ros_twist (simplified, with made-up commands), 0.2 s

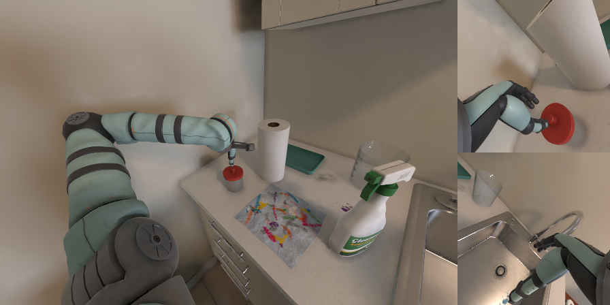R 488 -275 1164, 0 0 -100, 100 0 0, 81, tips 13 -10 103, 18 89 104, 3 90 105. L 412 415 1045, 6 6 -100, -71 -70 -8, 32, tips 13 -18 105, 18 -62 106, 4 -62 106. Base. Head 48 28. Camera 130 69 1373, 51 66 -55, 74 -67 -11

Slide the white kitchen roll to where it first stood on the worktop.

right_twist: {linear: {x: -0.002, y: -0.001, z: 0.001}, angular: {x: 0.00, y: 0.00, z: 0.00}}
right_gripper: {position: 0.081}
right_thumb: {thumb_x: 0.000, thumb_y: 0.000, thumb_z: 0.000}
right_index: {index_x: 0.000, index_y: 0.000, index_z: 0.000}
right_middle: {middle_x: 0.000, middle_y: 0.000, middle_z: 0.000}
left_twist: {linear: {x: 0.061, y: 0.014, z: 0.082}, angular: {x: -0.02, y: 0.02, z: -0.28}}
left_gripper: {position: 0.041}
left_thumb: {thumb_x: -0.001, thumb_y: 0.036, thumb_z: 0.000}
left_index: {index_x: 0.000, index_y: -0.032, index_z: 0.000}
left_middle: {middle_x: 0.000, middle_y: -0.032, middle_z: 0.000}
cmd_vel: {linear: {x: 0.000, y: 0.000}, angular: {z: 0.00}}
head: {pan: 0.00, tilt: 0.00}
